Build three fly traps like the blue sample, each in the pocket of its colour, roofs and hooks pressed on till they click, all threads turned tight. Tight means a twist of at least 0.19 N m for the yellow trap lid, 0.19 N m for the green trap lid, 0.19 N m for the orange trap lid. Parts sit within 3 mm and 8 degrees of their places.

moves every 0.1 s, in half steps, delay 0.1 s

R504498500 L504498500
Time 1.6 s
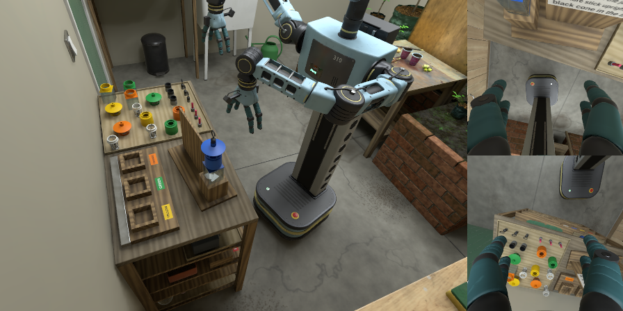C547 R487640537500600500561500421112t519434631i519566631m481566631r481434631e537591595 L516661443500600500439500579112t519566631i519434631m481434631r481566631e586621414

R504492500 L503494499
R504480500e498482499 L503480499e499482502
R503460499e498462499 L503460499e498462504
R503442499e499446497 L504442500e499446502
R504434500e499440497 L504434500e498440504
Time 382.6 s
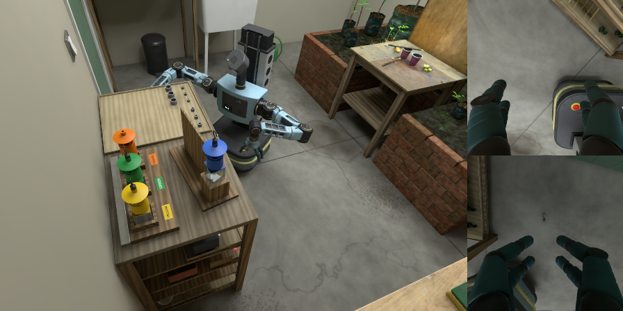C547 R377838638500600500444500583033t519475631i519525631m481525631r481475631e415772703 L543811538500600500417500555112t519566631i519434631m481434631r481566631e616774549

R504646495
R504646495
R504646495
R503646497499498502500
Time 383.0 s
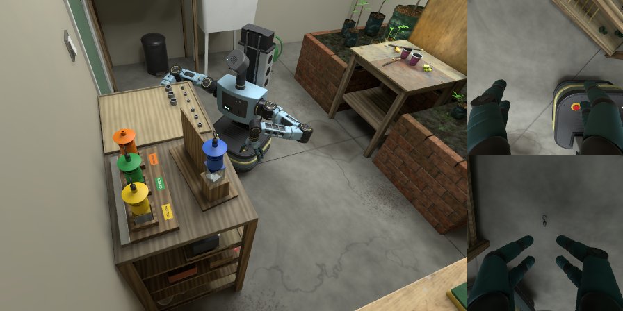C547 R377861637501600501444500583033t519475631i519525631m481525631r481475631e413777699 L543811538500600500417500555112t519566631i519434631m481434631r481566631e616774549

R503646499
R503646499
R502646501
R502640501
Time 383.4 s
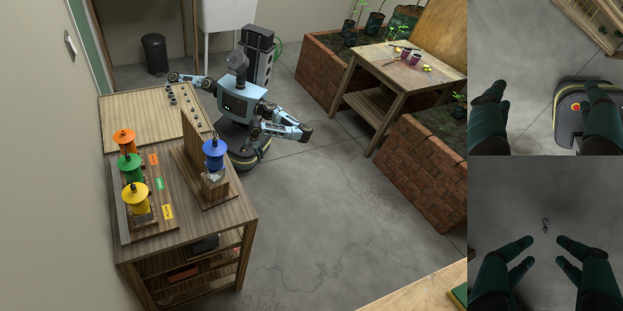C547 R378884637501600501443500582033t519475631i519525631m481525631r481475631e410787692 L543811538500600500417500555112t519566631i519434631m481434631r481566631e616774549

R502630501
R502606501
R502580501
R502552501
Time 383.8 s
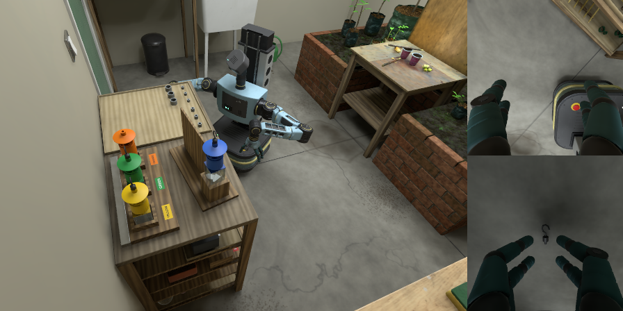C547 R378905637501600500443500582033t519475631i519525631m481525631r481475631e411799684 L543811538500600500417500555112t519566631i519434631m481434631r481566631e616774549

R500532500
R500518500
hold
hold
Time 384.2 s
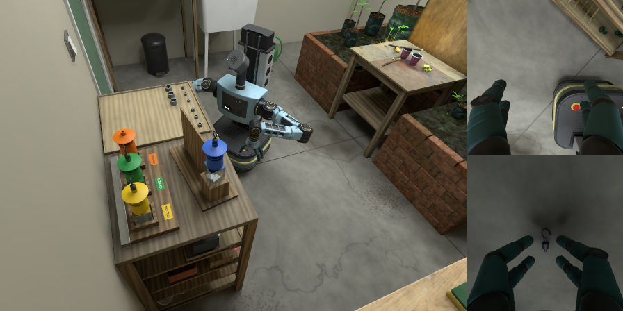C547 R378912637501600500443500582033t519475631i519525631m481525631r481475631e412804680 L543811538500600500417500555112t519566631i519434631m481434631r481566631e616774549

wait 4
R498498499
R499498497
hold
hold
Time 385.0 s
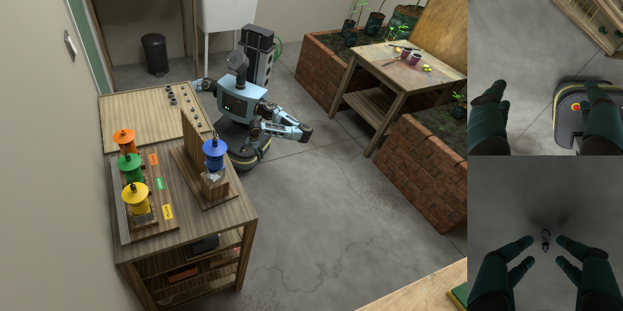C547 R378912637500600500443500582033t519475631i519525631m481525631r481475631e412804680 L543811538500600500417500555112t519566631i519434631m481434631r481566631e616774549

hold
R500516500
R500534500e505520476
R499548502
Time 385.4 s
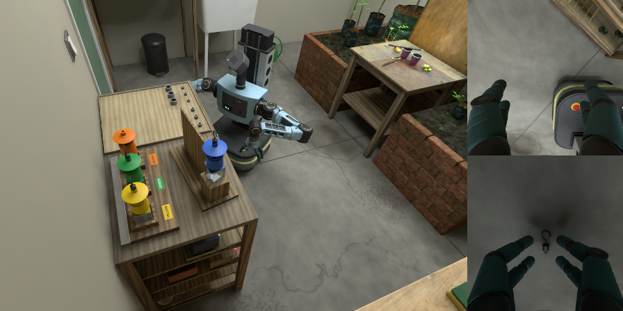C547 R378913637500600500443500582033t519475631i519525631m481525631r481475631e412804680 L543811538500600500417500555112t519566631i519434631m481434631r481566631e616774549

R499552502
R500546500
R500538500
R500526500
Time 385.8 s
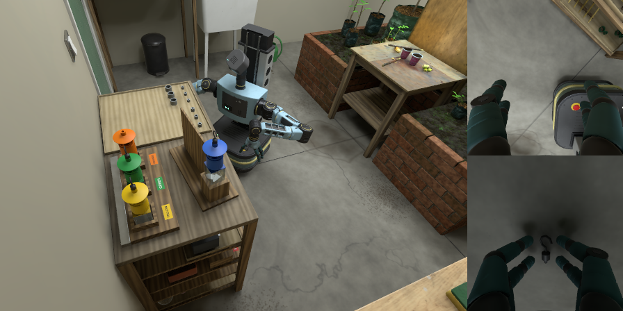C547 R378921637501600500443500582033t519475631i519525631m481525631r481475631e414810675 L543811538500600500417500555112t519566631i519434631m481434631r481566631e616774549

R500516500
hold
hold
hold
Rt500505500i500495500m500495500r500505500
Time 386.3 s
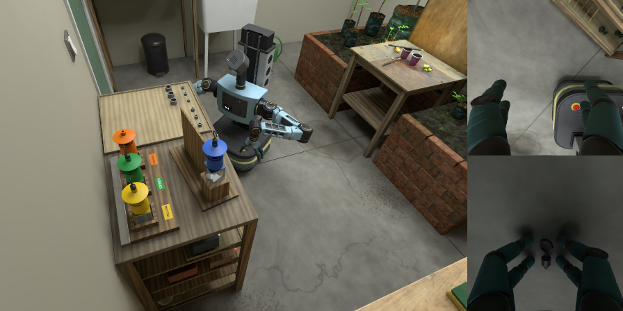C547 R378924637500600500443500582033t519475631i519525631m481525631r481475631e415812672 L543811538500600500417500555112t519566631i519434631m481434631r481566631e616774549

hold
hold
Rt500505500i500495500m500495500r500505500
Rt500506500m500495500r500505500
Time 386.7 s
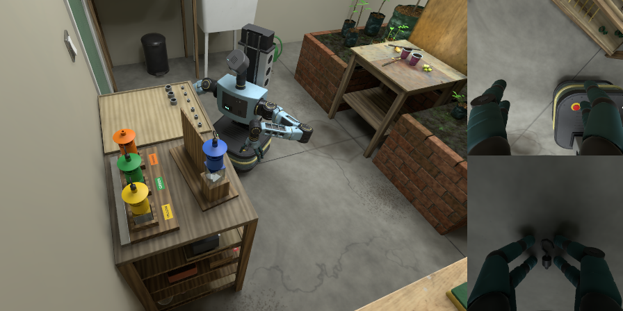C547 R378924636500600500443500582026t518478631i519520631m481521631r481480631e415812672 L543811538500600500417500555112t519566631i519434631m481434631r481566631e616774549

Ri500496500m500495500r500505500
Rt500507499i500496500m500495500r500505500
Rt500507499i500496500m500495500r500505500
Rt500507499i500496500m500495500r500505500
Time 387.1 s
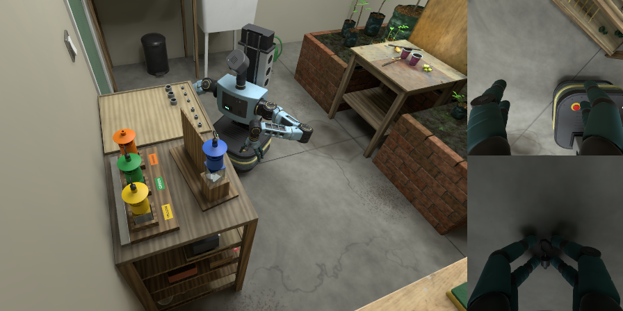C547 R378924636500600500443500582018t518481632i519516631m481516631r481485631e415812672 L543811538500600500417500555112t519566631i519434631m481434631r481566631e616774549

Rt500506500i500496500m500499500r500500499
Rt500505500i500495500m500501500r500500499
Rt500503499i500495498m500494498r500507498
Rt500510495i500483492m500481492r500520492
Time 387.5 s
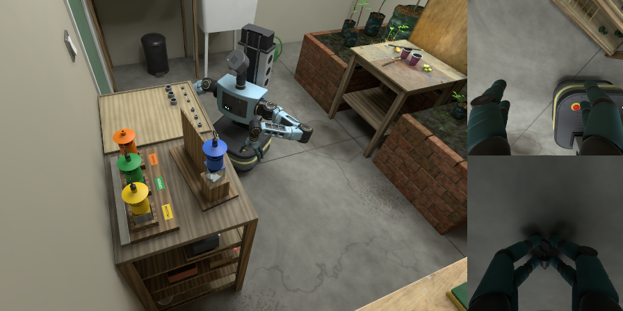C547 R378923636500600500443500582010t518487632i519513632m481515631r481484631e415812672 L543811538500600500417500555112t519566631i519434631m481434631r481566631e616774549

Rt500517490i500473484m500471484r500529485
Rt500519490i500472483m500468482r500531482
Rt500516492i500475485r500532481
Rt500514493
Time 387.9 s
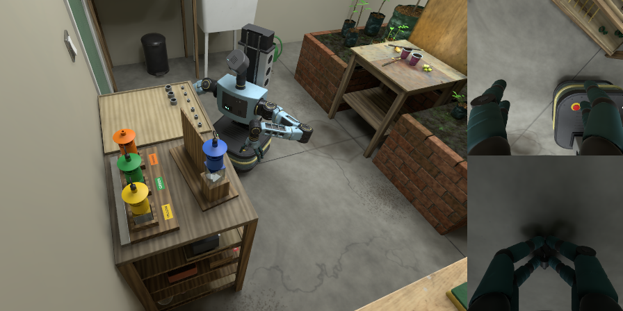C547 R378924637500600500443500582000t519492628i519508629m481512630r481486631e415812672 L543811538500600500417500555112t519566631i519434631m481434631r481566631e616774549

Rm500471483r500533480
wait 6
Rt500513494
hold
hold
Rt500507498i500487494m500484493r500518492
Rt499500500i500501500m500501500r500501500
Rt500498500i500502500m500502500r500498500
Rt500496500i500504500m500504500r500496500
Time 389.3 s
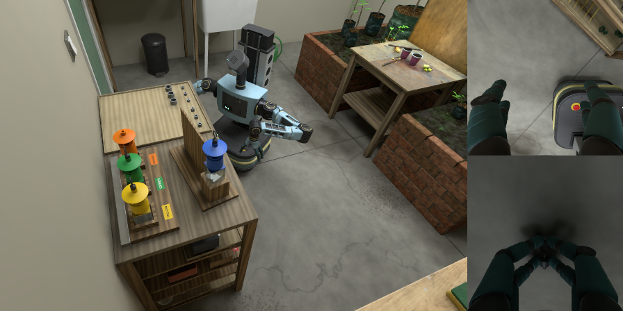C547 R378924637500600500443500582003t519491629i519510630m481513630r481486631e415812672 L543811538500600500417500555112t519566631i519434631m481434631r481566631e616774549

Rt500490501i500510500m500508500r500491500
Rt500487501i500512500m500510500r500489500
Rt500490501m500507500r500488500
Rt500495501i500505500r500490500
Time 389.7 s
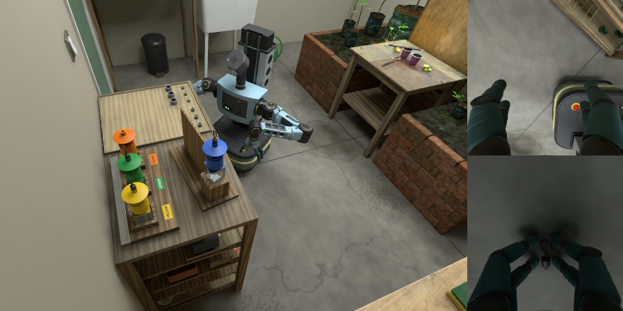C547 R378924637500600500443500582021t519481630i519519630m481520631r481481630e415812672 L543811538500600500417500555112t519566631i519434631m481434631r481566631e616774549

R502500501i500502501m500502501r500492501
R504500502i500500501m500502501
R505502504t500503500i500493499m500493499r500507499
R509504504500502500500t500510497i500484495m500483495r500519495
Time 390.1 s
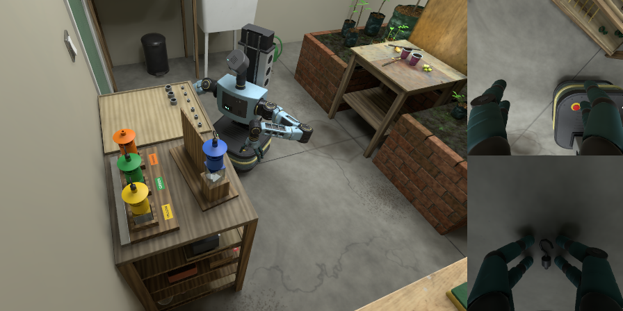C547 R378924637500600500443500582031t519477631i519523631m481523631r481472631e415812672 L543811538500600500417500555112t519566631i519434631m481434631r481566631e616774549

Rt500515495i500477491m500476491r500527491
Rt500509497i500487495m500487495r500518495
R502500501t500491503i500513504m500513503r500491503
Rt500487505i500519506m500516504r500489504
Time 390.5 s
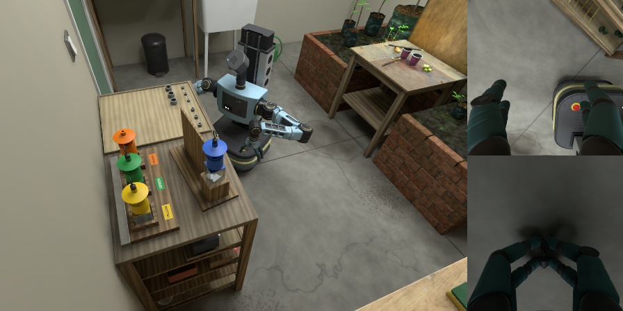C547 R379924637500600500444500583004t519487627i519508626m481512628r481485628e415812673 L543811538500600500417500555112t519566631i519434631m481434631r481566631e616774549

Rt499487504i500519505m500516504r500487504
Rt499489502i500508501m500512502r500489502
Rt499491501i500501500m500509501r500491501
Rt500493501i500499500r500492501
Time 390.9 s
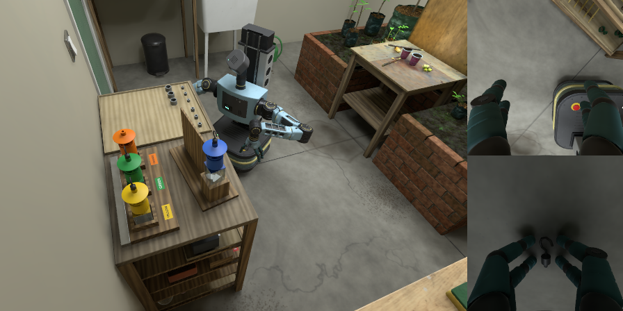C547 R379924637500600500444500583032t518477631i519525631m481525631r481477631e415812673 L543811538500600500417500555112t519566631i519434631m481434631r481566631e616774549

R503504499m500504501
R503502499i500499500
R503500497t500496501m500501501r500496501
Rt500497501
Rt500499501m500499500r500499501
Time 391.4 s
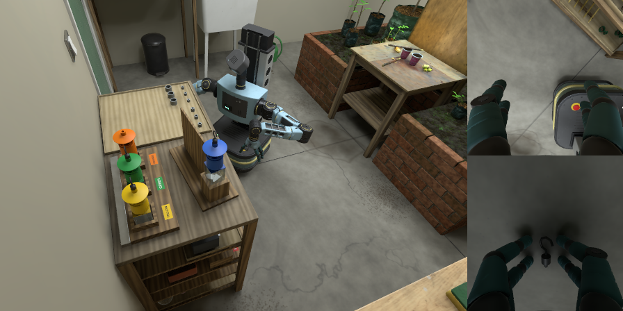C547 R379923637500600500444500583035t518473632i519524631m481528632r481473632e415812674 L543811538500600500417500555112t519566631i519434631m481434631r481566631e616774549

R503502499m500498500
Rt501500500m500496499r500501500
Rt501500500m500496499r500501500
Rt500501499m500496499r500502499
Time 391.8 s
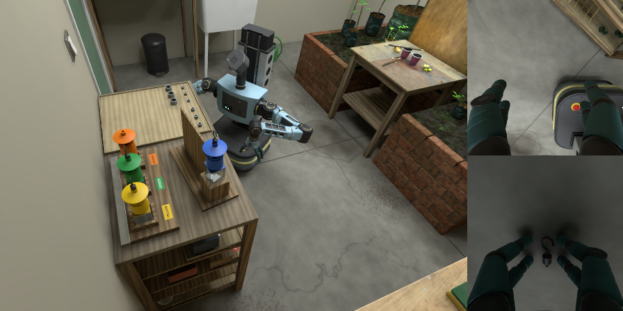C547 R379923637500600500444500583034t519474632i519524631m481527632r481473632e415811674 L543811538500600500417500555112t519566631i519434631m481434631r481566631e616774549

Rt500501499r500502499
Rt500502499r500503499
hold
Rr500504500
Rt500501500
Ri500499500r500505499
Rr500505499
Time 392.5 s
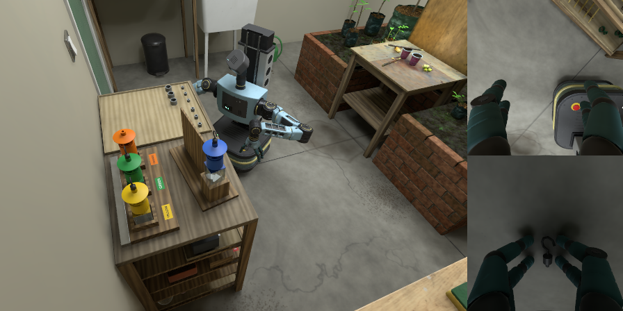C547 R379924637500600500444500583032t519476631i519524631m481524631r481474631e415812674 L543811538500600500417500555112t519566631i519434631m481434631r481566631e616774549

hold
Rr500502500
Ri500501500r500499500
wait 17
Rt499501501
hold
hold
hold
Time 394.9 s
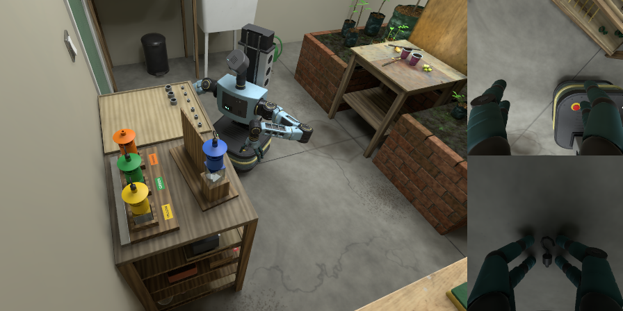C547 R379923637500600500444500583031t518477632i519524631m481523631r481477631e415812674 L543811538500600500417500555112t519566631i519434631m481434631r481566631e616774549

hold
hold
hold
Rt500500499
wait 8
Rt501500500m500501500
hold
hold
hold
hold
hold
Rt500499501i500500501
hold
hold
hold
R499500502t499499500
R496498505
hold
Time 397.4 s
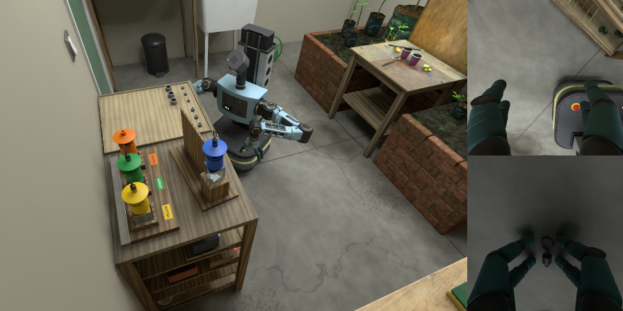C547 R379924637500600500444500583031t519476631i519523632m481524631r481477631e415811674 L543811538500600500417500555112t519566631i519434631m481434631r481566631e616774549

Ri500501500
hold
Rt501501499
Rt501506499i500494499m500495500r500504500
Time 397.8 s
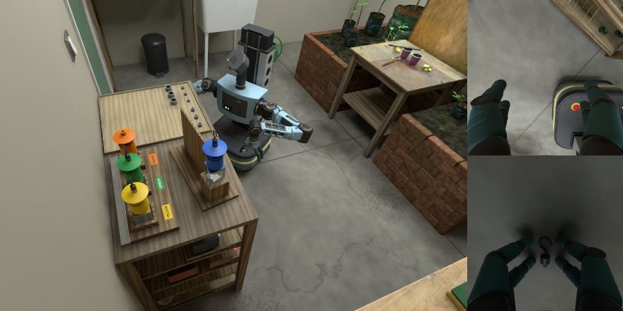C547 R379923638500600500444500583032t518476631i519523632m481524631r481477631e415811674 L543811538500600500417500555112t519566631i519434631m481434631r481566631e616774549

Rt500505500
Rt500504500r500504500
Rt500504500i500495500m500495500r500504500
Rt500505500i500496500m500496500r500504500
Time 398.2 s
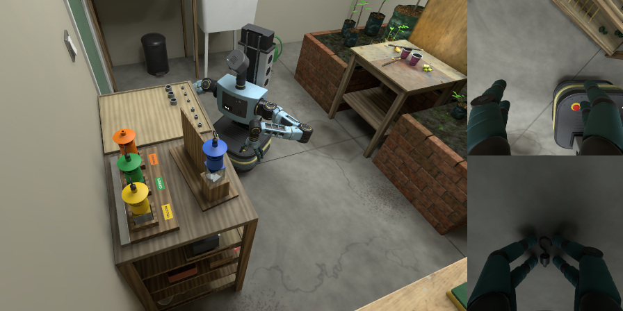C547 R379923638500600500444500583021t519481631i519518631m481519631r481481631e415811674 L543811538500600500417500555112t519566631i519434631m481434631r481566631e616774549

Ri500496500m500496500r500504500
Rt500504500i500495500m500496500r500504500
Rt500505500m500496500r500504500
Rt500499500i500501500m500496500r500504500
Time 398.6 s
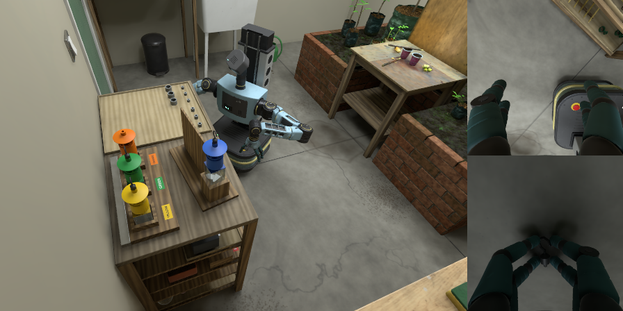C547 R379923638500600500444500583012t519486631i519514631m481515631r481485631e415811674 L543811538500600500417500555112t519566631i519434631m481434631r481566631e616774549

Rt500503499i500494498m500494498r500506498
Rt500511495i500482491m500483492r500517492
Rt500519491i500472485m500473485r500527485
Rt500519490i500473484m500471483r500530482
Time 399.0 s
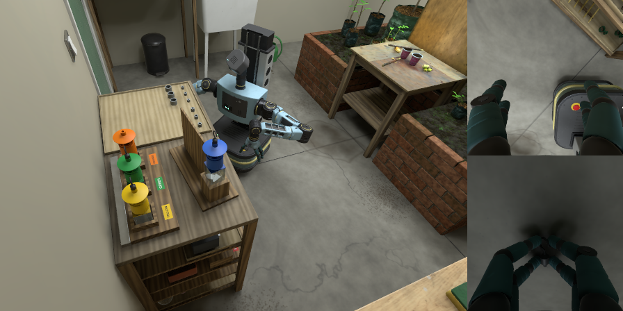C547 R379923638500600500444500583005t519489630i519510630m481512630r481486631e415811674 L543811538500600500417500555112t519566631i519434631m481434631r481566631e616774549

Rt500516492i500476486r500531481
Rt500514493m500474485r500532480
Ri500478487m500475486
Rt500511495i500481490m500478489r500529484
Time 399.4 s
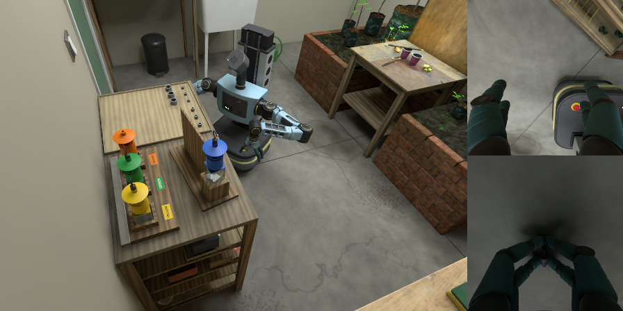C547 R379923638500600500444500583000t518492628i519507629m481511629r481486631e415811674 L543811538500600500417500555112t519566631i519434631m481434631r481566631e616774549

Rt500508497i500487493m500483492r500524487
Rr500525486
R500498500i500486493
R500488500m500482492
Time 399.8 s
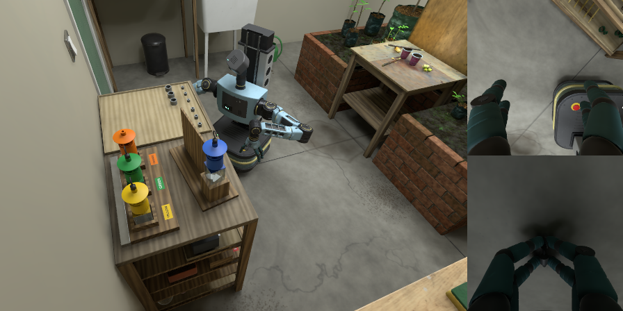C547 R379923638500600500444500583000t518491629i519507629m481511629r481485631e415811674 L543811538500600500417500555112t519566631i519434631m481434631r481566631e616774549

R500472500
R500448500
R503426499
R502400501i500484491m500481491r500527484
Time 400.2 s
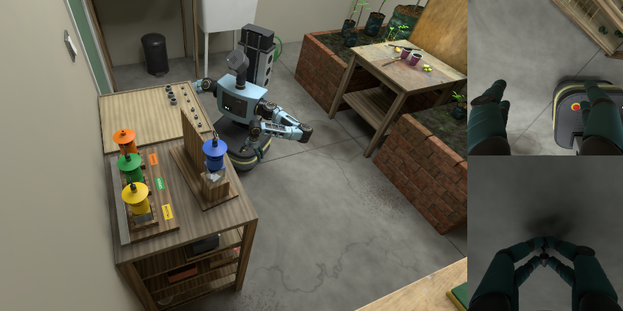C547 R378919638500600500444500583000t518491629i519508629m481511629r481485631e413809676 L543811538500600500417500555112t519566631i519434631m481434631r481566631e616774549

R500380500t501510495i500481489m500478489r500530482
R500366500t501512494i500479487m500475487r500532479
R502360501t501513494i500478487m500474486r500534478
R502356501
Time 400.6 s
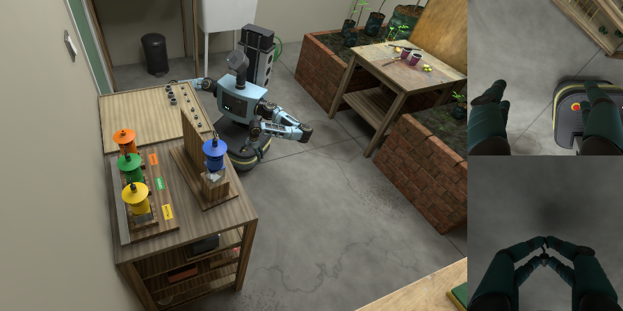C547 R378901638499600500444500583000t518492628i519507629m481511629r481486631e410797685 L543811538500600500417500555112t519566631i519434631m481434631r481566631e616774549

R502354501
R500354500m500475486
R500354500
R500354500
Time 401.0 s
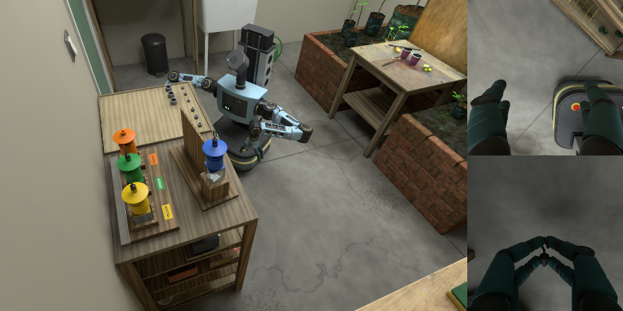C547 R378878638499600500444500583000t519492628i519507629m481511629r481486631e411785694 L543811538500600500417500555112t519566631i519434631m481434631r481566631e616774549

R502354501
R502354501
R502354501t500511495m500475487r500534477
R500354500
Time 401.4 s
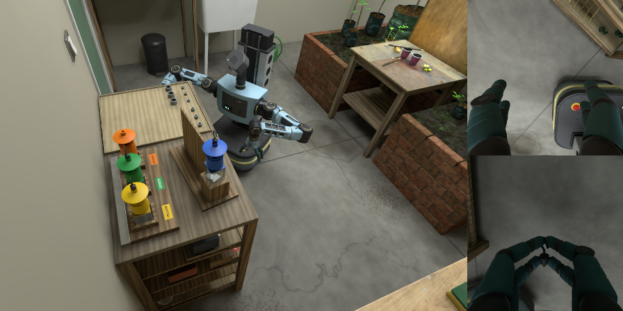C547 R379856638499600500444500583000t519492628i519507629m481511629r481486631e413776700 L543811538500600500417500555112t519566631i519434631m481434631r481566631e616774549

R500356500
R500368500
R502382501
R502404501r500535476
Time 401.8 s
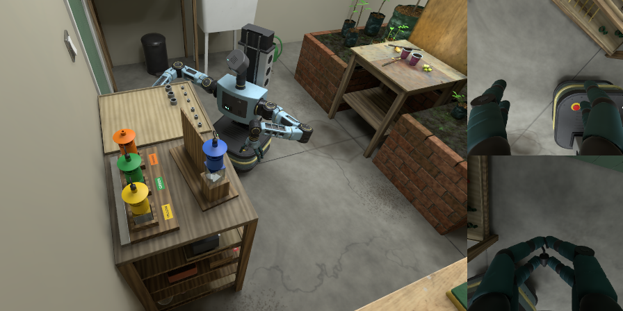C547 R378834638499600500444500583000t518492628i519507629m481511629r481486631e416771704 L543811538500600500417500555112t519566631i519434631m481434631r481566631e616774549

R502426501
R500452500
R500474500
Rt501508497i500483491m500479490r500532479
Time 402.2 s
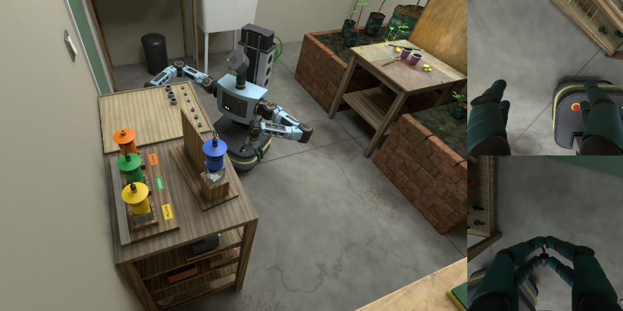C547 R379823638500600500444500583000t518492628i519506629m481511629r481486631e416770704 L543811538500600500417500555112t519566631i519434631m481434631r481566631e616774549

Rt501505499i500488494m500484493r500528483
hold
Rm500483493
Rr500527483
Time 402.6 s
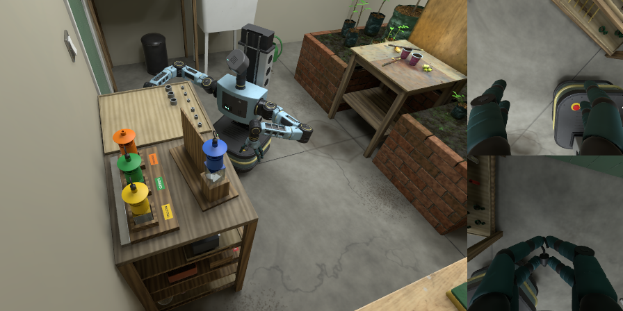C547 R379822638500600500444500583000t519491629i519507629m481511629r481486631e416770704 L543811538500600500417500555112t519566631i519434631m481434631r481566631e616774549

R502496501 L500496500
R502490501e500498500 L500490500e498490499
R502480501m500481491r500525485e500488500 L500482500e500482500
R500472500e500478500 L502472501e500472500
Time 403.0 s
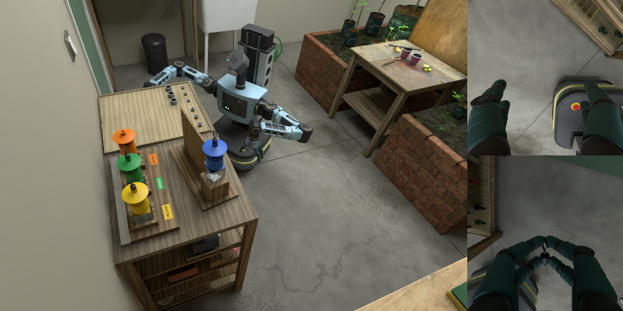C547 R379822638500600500444500583000t519492629i519507630m481512630r481487630e416770704 L543810538500600500417500555112t519566631i519434631m481434631r481566631e616773548

R500462500e500468500 L502464501e500466500
R500456500e498464499 L502456501e498462499
R500446500e498460499 L500448500e497456497
R500442500e498452499 L499442502e497450497
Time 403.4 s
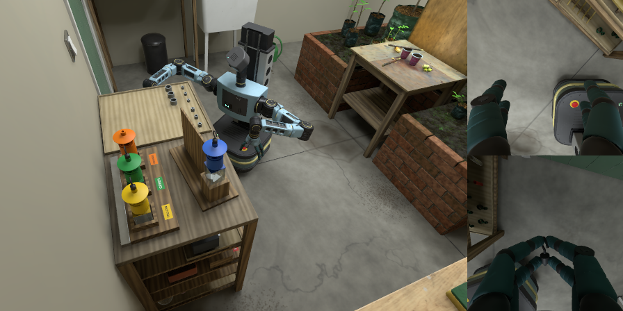C547 R379816638500600500444500583000t519492629i519507629m481512630r481487630e416766704 L543804538500600500417500555112t519566631i519434631m481434631r481566631e616769549

R502438501e500446500 L499440502e498444499
R502442501e500444500 L502442501e500444500
R502446501e500446500 L502446501e500446500
R500446500e500448500 L502448501e500448500
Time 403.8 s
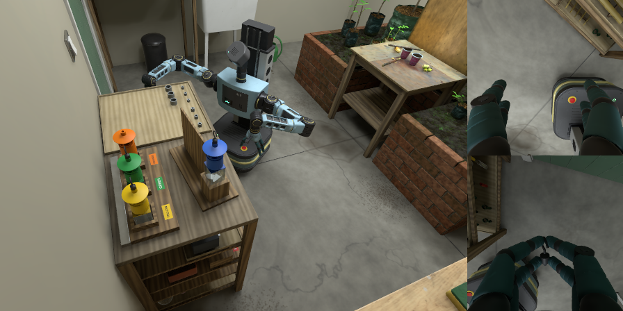C547 R379807638500600500444500583000t519492629i519507629m481512630r481487630e416758704 L543795538500600500417500555112t519566631i519434631m481434631r481566631e616760548

R500446500e500448500 L502446501e500448500
R500448500e500448500 L500448500e500448500
R502450501e500450500 L500450500e500450500
R502450501e500452500 L500450500e498452499
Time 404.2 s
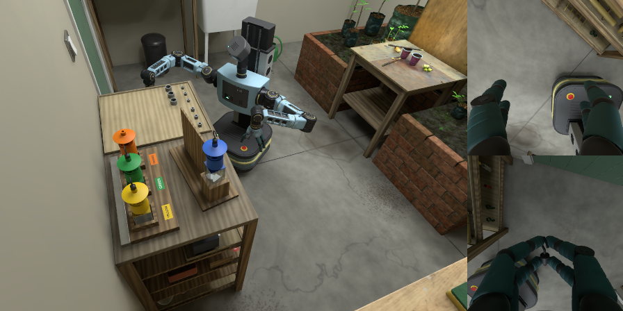C547 R378799638500600500444500583000t519492629i519507629m481512630r481487630e416750704 L543787538500600500417500555112t519566631i519434631m481434631r481566631e616752548

R502452501e500454500 L502454501e500454500
R502450501e500454500 L502452501e500454500
R502454501e500454500 L502454501e500454500
R502454501e500454500 L502454501e500454500
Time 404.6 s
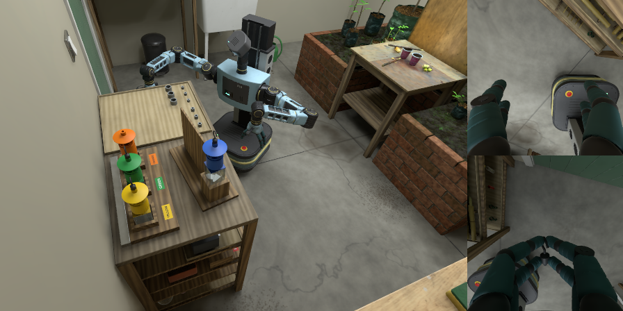C547 R379791638500600500444500583000t519492629i519507629m481512630r481487630e416742704 L543780538500600500417500555112t519566631i519434631m481434631r481566631e616745548

R500452500e500456500 L502454501e498454499
R500452500e500456500 L502454501e498456499
R500452500e500458500 L502454501e498456499
R502458501e500458500 L499458502e499456497
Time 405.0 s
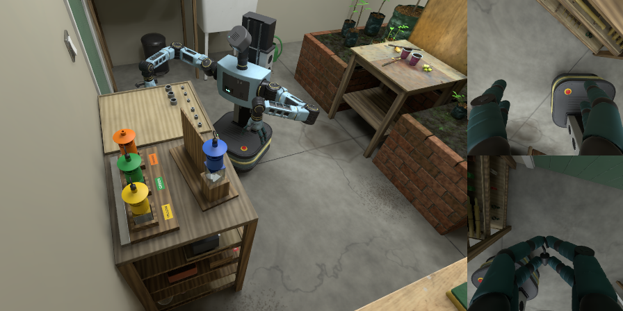C547 R378784638500600500444500583000t519492629i519507629m481512630r481487630e416735704 L543772538500600500417500555112t519566631i519434631m481434631r481566631e616738548

R502454501e500456500 L499456502e498454499
R502454501e500454500 L500456500e500454500
R502454501e500456500 L502454501e499454497
R501452503e500454500 L502450501e500454500
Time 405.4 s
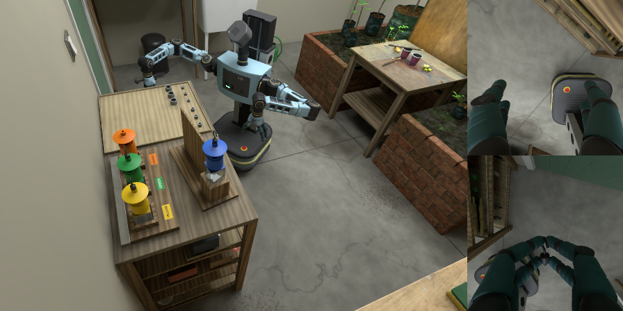C547 R379777638500600500444500583000t519492629i519507629m481512630r481487630e416728704 L543766538500600500417500555112t519566631i519434631m481434631r481566631e616731548

R500450500e500454500 L502450501e500454500
R500452500e500454500 L502452501e500454500
R500452500e500456500 L502454501e500456500
R502458501e500458500 L502458501e500458500
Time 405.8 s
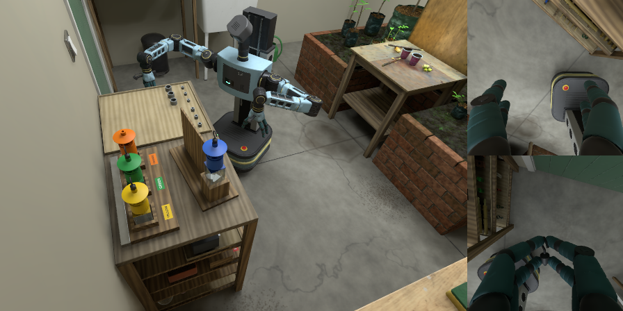C547 R378770638500600500444500583000t519492629i519507629m481512630r481487630e416721704 L543758538500600500417500555112t519566631i519434631m481434631r481566631e616724548

R502458501e500458500 L502460501e500458500
R502458501e500458500 L502458501e500458500
R502456501e500458500 L502458501e498458499
R502456501e500458500 L502456501e498458499
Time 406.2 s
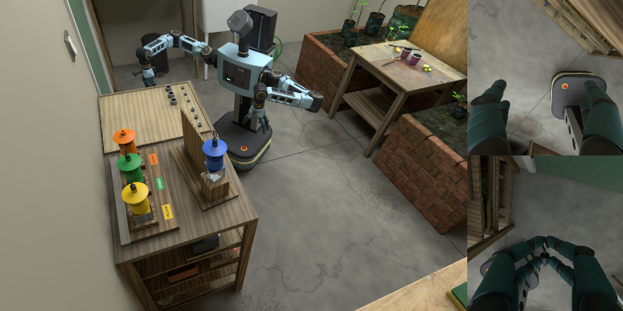C547 R379764638500600500444500583000t519492629i519507629m481512630r481487630e416714704 L543752538500600500417500555112t519566631i519434631m481434631r481566631e616717548

R502458501e500458500 L500460500e500458500
R501458503e500460500 L500460500e499458497
R501456503e500458500 L502456501e498458499
R500454500e500458500 L501456503e500458500
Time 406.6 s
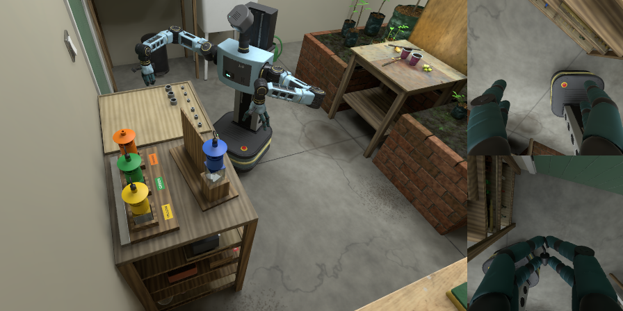C547 R379757638500600500444500583000t519492629i519507629m481512630r481487630e416708704 L543745538500600500417500555112t519566631i519434631m481434631r481566631e616710548

R502456501e498458499 L501456503e500458500
R502454501e498458499 L502456501e500456500
R502452501e500454500 L502454501e500452500
R502448501e500450500 L502448501e500450500
